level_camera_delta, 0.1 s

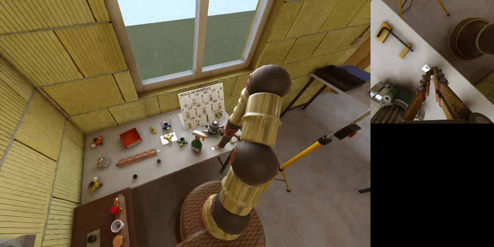R 272 907 505, -6 100 5, -41 2 -91, 8. Base. Camera 943, 0 79 61, 100 0 0

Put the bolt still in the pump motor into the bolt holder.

R499503500500500500492 B500500500
